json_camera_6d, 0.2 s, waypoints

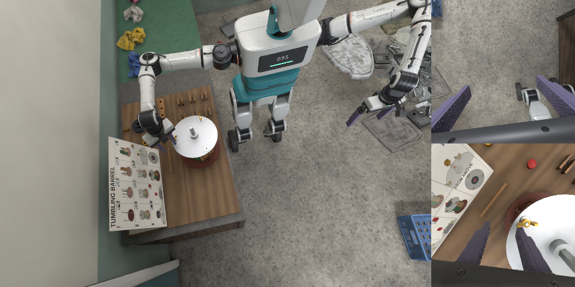R -222 12 1059, 10 39 91, 74 -64 20, 50. L 659 -105 987, 10 40 91, -97 23 0, 128. Base. Camera 1163, -10 -40 -91
{"right": {"position": [-0.222, 0.012, 1.059], "rotation": [-0.664, -0.659, 0.354, 0.742, -0.641, 0.197], "gripper": 0.050}, "left": {"position": [0.659, -0.105, 0.987], "rotation": [0.211, 0.889, -0.407, -0.973, 0.231, 0.001], "gripper": 0.128}, "base": [0.000, 0.000, 0.000]}

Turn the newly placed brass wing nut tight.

{"right": {"position": [-0.238, 0.002, 1.065], "rotation": [-0.664, -0.660, 0.353, 0.742, -0.638, 0.203], "gripper": 0.050}, "left": {"position": [0.658, -0.105, 0.987], "rotation": [0.211, 0.888, -0.408, -0.973, 0.232, 0.001], "gripper": 0.128}, "base": [0.000, 0.000, 0.000]}
